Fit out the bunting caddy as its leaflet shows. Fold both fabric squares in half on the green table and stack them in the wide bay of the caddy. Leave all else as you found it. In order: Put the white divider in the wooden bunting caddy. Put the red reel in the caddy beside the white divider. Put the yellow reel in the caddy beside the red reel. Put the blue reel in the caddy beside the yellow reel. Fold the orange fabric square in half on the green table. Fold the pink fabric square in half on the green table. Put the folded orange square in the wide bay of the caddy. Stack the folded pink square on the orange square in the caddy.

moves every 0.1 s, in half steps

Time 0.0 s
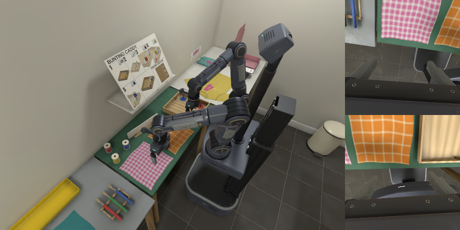C546 R537715461500600500549500587110e596620498 L490705376500600500549500587110e564620372

R502498500 L502498500
B500504503
B501515510
R502500499 B501530519
B502544527
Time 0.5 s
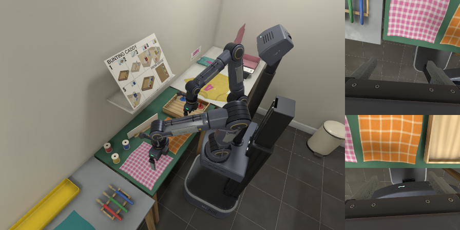C546 R532715452500600500546500589110e591620492 L488705365500600500546500589110e562620365

B502553533
B502559537
B501559537
B501557536
B501549532
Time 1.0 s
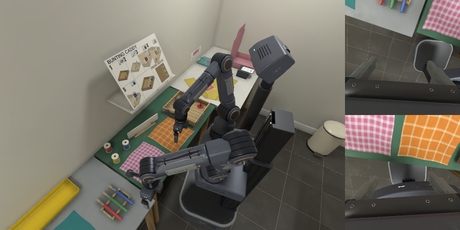C546 R515715413500600500534500594110e568620463 L483705322500600500534500594110e557620333

B501538525
B501525516
B501511507
hold
hold
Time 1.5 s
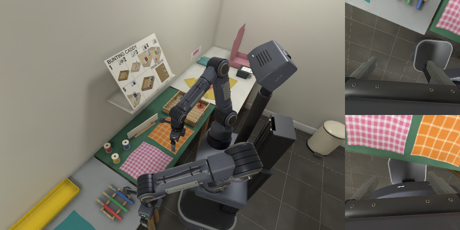C546 R511715403500600500530500595110e561620451 L483705310500600500530500595110e556620321

hold
hold
hold
hold
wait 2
R503502505500498500500
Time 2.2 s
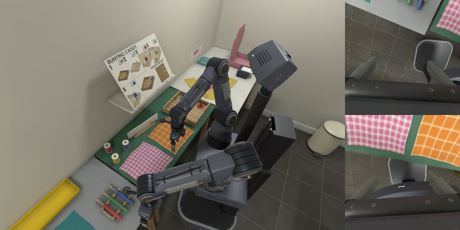C546 R511715403500600500530500595110e561620451 L483705310500600500530500595110e556620321

R502508509502496499500
R503516513505494497500e482506506
R502522517505492495500e475510510
R502526523505488495500e472512514
R503532528506486493500e469516517
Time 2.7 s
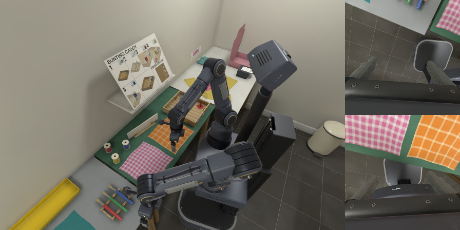C546 R511720406503600504523495597110e556622452 L483705310500600500530500595110e556620321

R505536530506484493500e464520520
R507540531506480491500e461524525
R506542533504478491500e457528532
R506544533502476490500e455534540
R506542533500474492500e457538549
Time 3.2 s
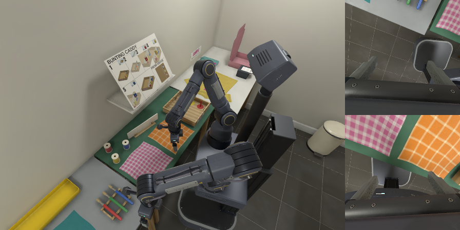C546 R512731414510599510503490599110e545629460 L483705310500600500530500595110e556620321

R507542531498474493500e459544556
R505540530493474494500e464550563
R503538528490472498500e468556570
R500534525487472501500e475562576
R497528522485476502500e484564579
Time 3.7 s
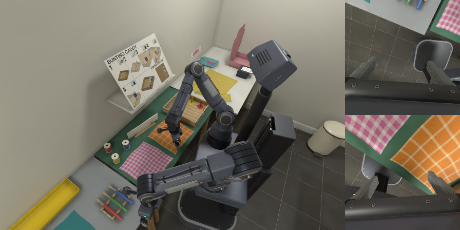C546 R512742422512599506477497597110e536644478 L483705310500600500530500595110e556620321

R493524521482478506500e494570581
R487518519481480512500e506574584
R481512520482482516500e516576584
R478504521481486518500e526574579
R473498524482490522500e536574579
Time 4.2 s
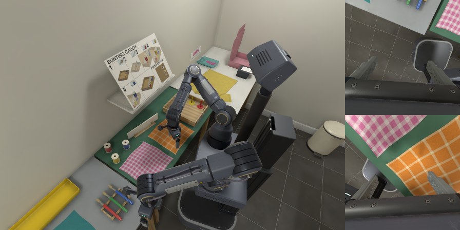C546 R507747427501600490460509591110e538663500 L483705310500600500530500595110e556620321

R470492530483492527500e546572573
R467486533485496527500e551572566
R466480539487500528500e557570560
R467476543491504529500e558562549
R469474548493506529500e563558545
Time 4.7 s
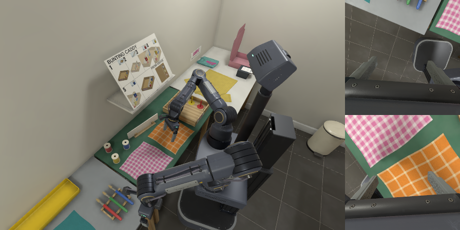C546 R498742437477595477455510589110e552682517 L483705310500600500530500595110e556620321

R471474550495506530500e561556536
R476474548496508526500e557548529
R480474547499510522500e552540523
R484476546499508520500e548536516
R490480539500508516500e540528512
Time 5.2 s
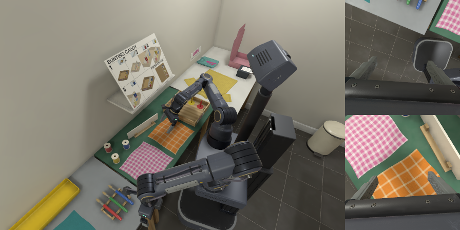C546 R492736450454586476459503591110e567694525 L483705310500600500530500595110e556620321

R494482533501508513500e531518508
R496488524502504509500e521514505
R497492512500502506500e512510503
R499496504e504508501
Re500504500
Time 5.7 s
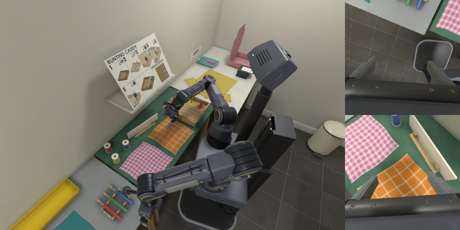C546 R490733456447582479463500593110e572698526 L483705310500600500530500595110e556619321

hold
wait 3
R504498499
hold
hold
hold
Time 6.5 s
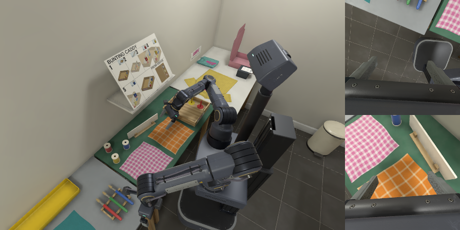C546 R490733456447582479463500593110e573698526 L483705310500600500530500595110e556620321

R476504506500494502460 L502512523501502502460
R450512512497486505460 L504526550503506505460
R434522516494478509460 L505536571502510507460
R425528520493472511500e479558493 L508542582504510509500
R422530522493468513500e470564486 L509544587504510509500
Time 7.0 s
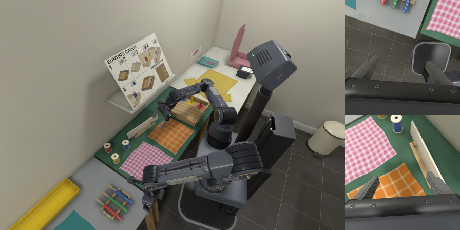C546 R477737459447578467449501586098e569706525 L484712324496600502536500593097e557620320

R423530520493468513460e467564484 L509546587504510507460
R425526518493470513462e462554480 L509546587504512507472
R430520517495474511500e454542476 L508546584506512510500
R436508515498484508500 L509546587506512510500
R448498512 L510544585504510507500
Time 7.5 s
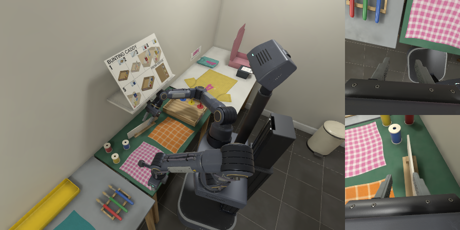C546 R457744464451571450429501571045e558719520 L485725348488599506545500589055e550620319

R461492509 L512544583504510507500
R476490506500500500500 L512540577504510507500
R489492503 L513532565504508507500
L510524552503506505500
L508516535503504503500
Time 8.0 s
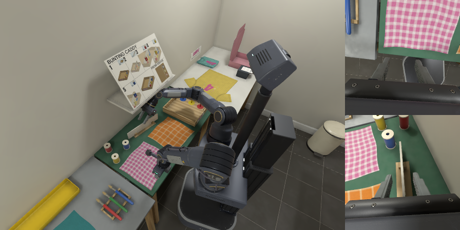C546 R450742466451571450429500570045e553717518 L488735367483598510552500585055e537622321

L505510522
L504504509
R502498499 L501502502500502500500
hold
L500498498
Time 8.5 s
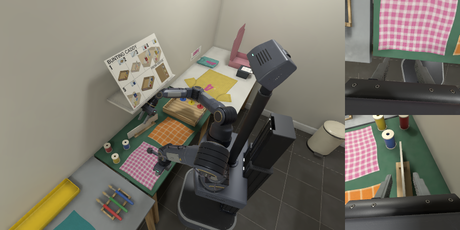C546 R451742466451571450429500570045e553717518 L488737370483598511553500585055e534623322

hold
hold
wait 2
L502498499
L503498497
hold
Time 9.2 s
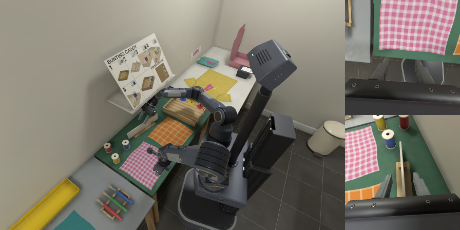C546 R451742466451571450429500570045e553717518 L488736370483598511553500585055e534623322

hold
hold
R502520500505500495479
R504540501510500492500e487508493
R504548501510500492500e491512494
R504544501505500495500
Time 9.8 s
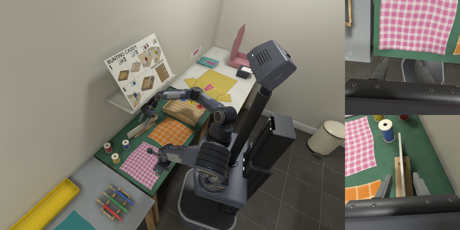C546 R451750466454576454429500570045e551718517 L488737370483598511554500584055e534623322

R502532500
R502522499
R502510499
hold
hold
R500498500500500500476
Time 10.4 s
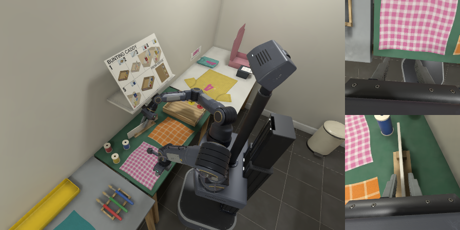C546 R451755466454576454429500570024e552720517 L488736370483598511553500585055e535623322

hold
hold
hold
hold
hold
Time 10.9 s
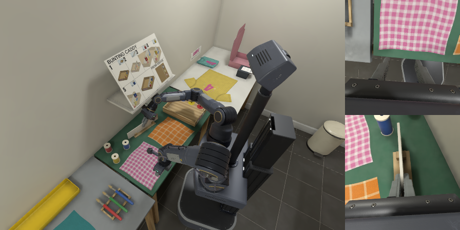C546 R451755466455576454429500570006e552720517 L488737370483598511553500585055e534623322

hold
hold
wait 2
R502472499
R504446501504500501500e497470505
R509448504512504509500e510472511
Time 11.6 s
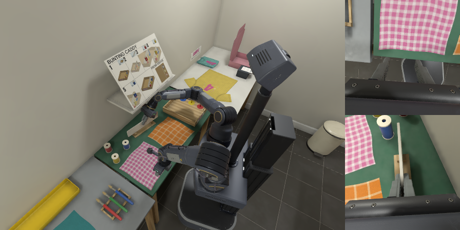C546 R451748466454577456429498571006e551717517 L488736370483598511553500585055e534623322

R516466508520510517500
R531476516521516522500
R544478521522518520500
R563480530517524515500
R577478538512530509500e579478524
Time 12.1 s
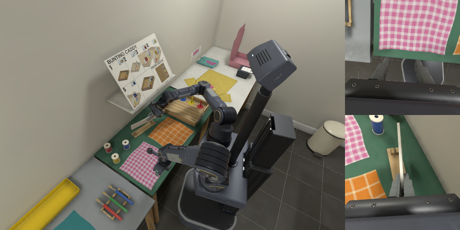C546 R463742473435574481446473580006e565709524 L488737370483598511553500584055e534623322

R584480544501532502500e582488518
R585484546493534496500e585488515
R589486549487536493500e588490510
R585486548485534492500e588496503
R582488549485532494500 Le496498501
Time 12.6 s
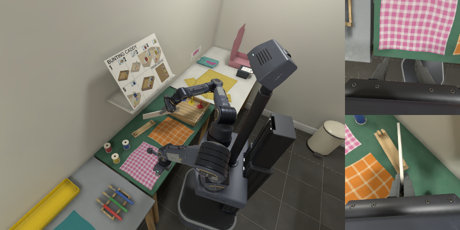C546 R485738486434575495472482594006e588706527 L488736370483598511553500585055e534622322

R584492552484534496500
R585492556486536497500 L502500499500500502500
R582490558488534499500
R584492560488536499500
R581494562490536500500e598502465
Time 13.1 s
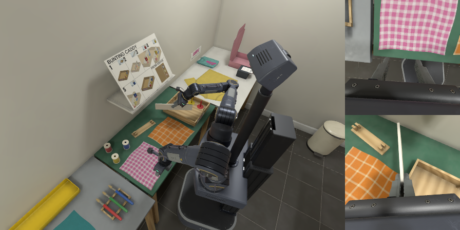C546 R508736502436576508505494600006e616705522 L489737370482598511553500585055e534623322

R583496564494536500500e593508457
R582498568496536501500e590506452
R583500572496538501500e583506449
R579502571496536501500e573506448
R571506569498534501500e557508452
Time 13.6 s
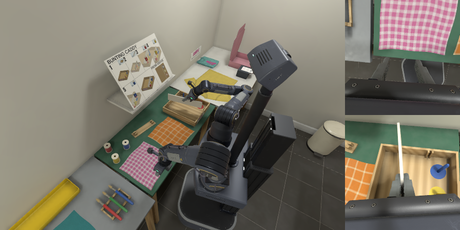C546 R530737521441576525538499593006e640707509 L489737370482598511553500585055e534623322

R562508565500530500500e547508460
R548510553500524500500
R537512542500518500500
R524508529500512500500
R514504518500508500500
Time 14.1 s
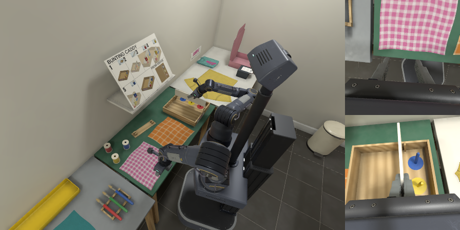C546 R540739533446576535554500584006e648709502 L489737370482598511553500585055e534623322

hold
hold
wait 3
R499498498
hold
hold
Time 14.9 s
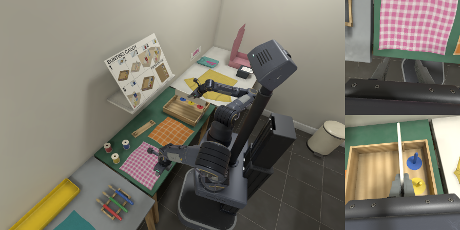C546 R540740533446576535554500584006e648709502 L489737370482598511553500585055e534623322

hold
R500508498
R502518499
R502518499
R500512498
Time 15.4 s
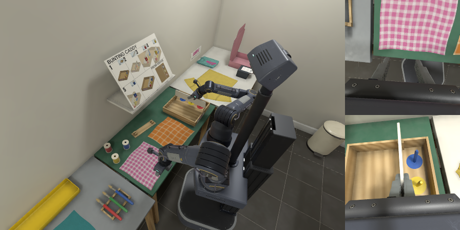C546 R540743534446576535554500584006e648711501 L489737370482598511553500585055e534623322

R500510498
R500510498
R500508498
R500506498
R500504498
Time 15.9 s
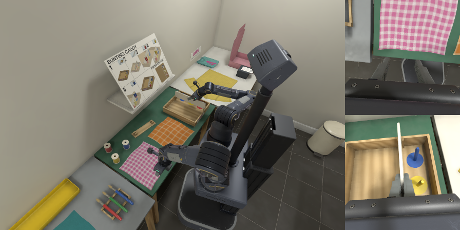C546 R540746533446576535554500584006e648712501 L489737370482598511553500585055e534623322

hold
hold
hold
R500512498e499516498
R500526498e500528494
R500532498
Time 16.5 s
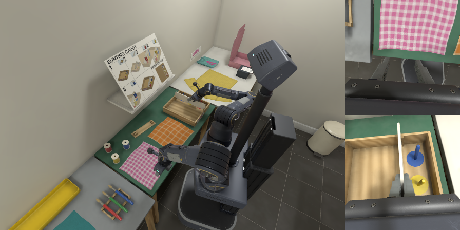C546 R540749533446576535555500584006e648716500 L489737370482598511553500585055e534623322

R502532499
R500524498
R500516498
R500506500
R500502500
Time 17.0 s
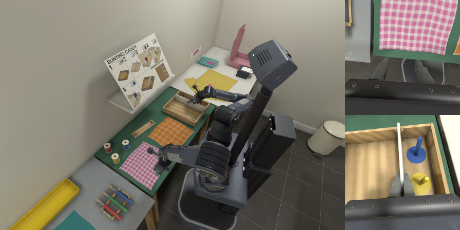C546 R540754533446576535554500584006e648719499 L489737370482598511553500585055e534623322

hold
hold
R500502498500500500519
hold
hold
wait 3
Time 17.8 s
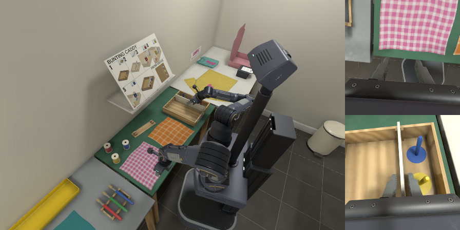C546 R540755533446576535554500584025e648719499 L489737370482598511553500585055e534623322

R500484500
R500460500
R500444498
R501442496e500466510
R495454495500500500540
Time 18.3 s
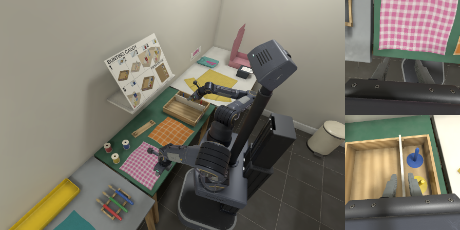C546 R540744533446576535555500584025e648713501 L489737370482598511553500585055e534623322

R486476488500498500540
R467492475502498500540
R446500460501496502540
R427500445501494502531e433512553
R419500436500494502500
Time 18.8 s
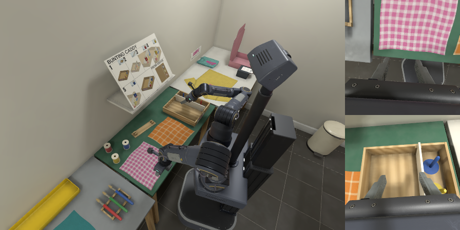C546 R527742523444575534551500586075e639712509 L489737370482598511553500585055e534623322

R416500434500494502500
R414500433501492502500
R414498433501492502500e385510549
R414498431501492502500e377514539
R415498429501492502500e371508530
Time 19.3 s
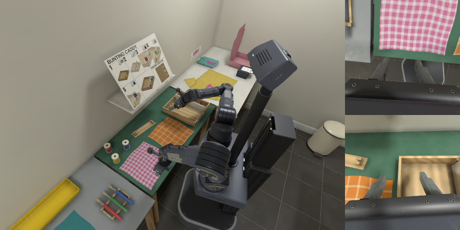C546 R503742505440574531546500589075e609714524 L488737370482598511553500585055e534623322

R418496432501494502500e373502520
R417496430500494502500e373502512
R418496432500492502500e379502499
R419496430501492502500e379502488
R417494430501492502500e383502481
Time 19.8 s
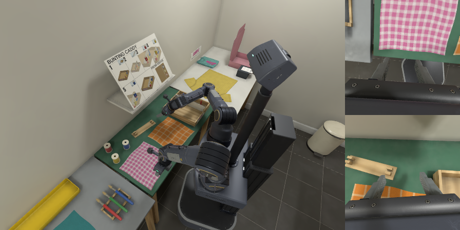C546 R480742487437573527540500592075e575714525 L488737370482598511553500585055e534623322

R419494430500492502500e391502473
R419496430501494502500e397502468
R419496430501494502500e401498461
R417496428501492502500e406496456
R420494431501492502500e415496452
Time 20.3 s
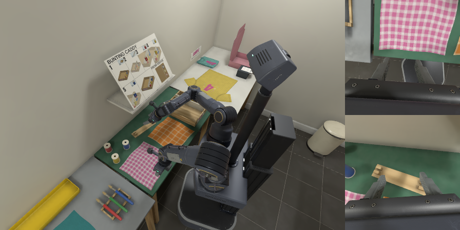C546 R458741468435572524534500594075e546714515 L488737370482598511553500585055e534623322

R421496429499492504500e420498447
R419496428499492504500e424498442
R421498429501492502500e427498436
R421500429501492502500e431496431
R421500429501494504500e439498431
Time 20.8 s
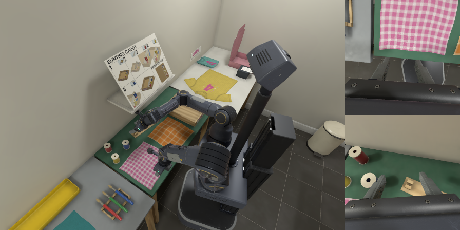C546 R435741448432570520527500596075e525713499 L488737370482598511553500585055e535623322

R423502429501494504500e444496428
R423506427500492502500e449498425
R421510427500492502500e452498420 L502498500
R425512430499492504500e455498417
R434514436501494504500e464498421
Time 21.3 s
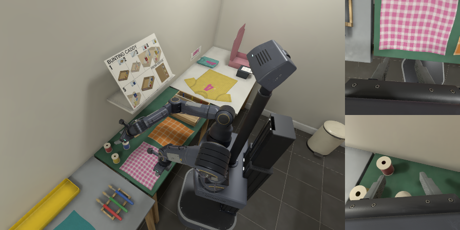C546 R414744429429569516521500598075e511712477 L488737370482598511553500585055e534623322

R444516445
R455514456500498502500e478486439
R470510472e487482460
R479504484500498502500
R488504491
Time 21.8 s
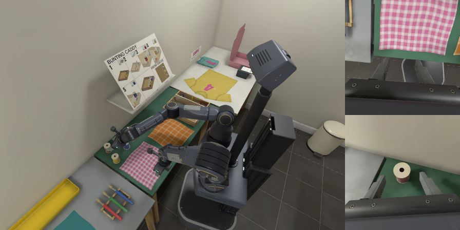C546 R404748419428568515520500598075e506709462 L488737370482598511553500585055e535623322

R495502495
hold
R500498500
hold
R502498500
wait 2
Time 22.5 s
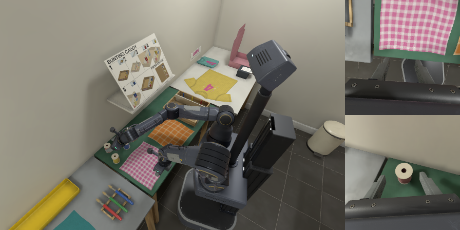C546 R404748418428568514519500598075e506709461 L488737369482598511553500585055e535623322

hold
hold
R505498503
hold
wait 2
R486514505
